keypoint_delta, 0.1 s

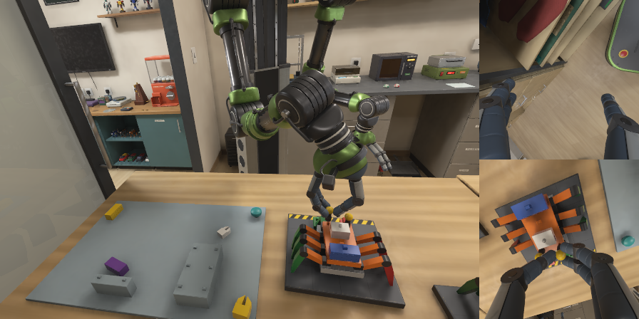R 163 338 375, -1 100 2, -89 -2 45, 5, tips 0 -12 145, 12 10 146, -12 10 146. L 474 514 803, 19 91 -38, -40 42 81, 126, tips 0 75 145, 12 -74 147, -12 -74 147. Base. Camera 1312, -4 48 87, 100 8 0

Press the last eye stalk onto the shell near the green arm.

R498504497497499503507500498t500508497i500493497m500494498 L500500500 B500500500
